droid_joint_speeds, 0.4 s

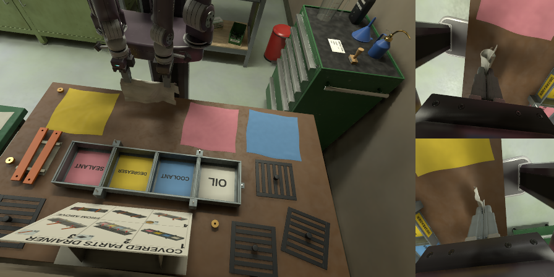R joints -28 -1 36 132 -1 12 -61, 249 -89 154, 1 0 -100, -100 0 -1, 4. L joints -30 0 35 132 0 13 -60, 248 82 155, 0 0 -100, 100 1 0, 6. Torso joints 801. Base. Camera 916 264 812, -53 2 -85, -9 99 8

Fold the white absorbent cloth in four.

[0.00, 0.00, 0.00, 0.00, 0.00, 0.00, 0.00, 0.99, 0.00, 0.00, 0.00, 0.00, 0.00, 0.00, 0.00, 0.95, 0.000, 0.000, 0.000, 0.000]
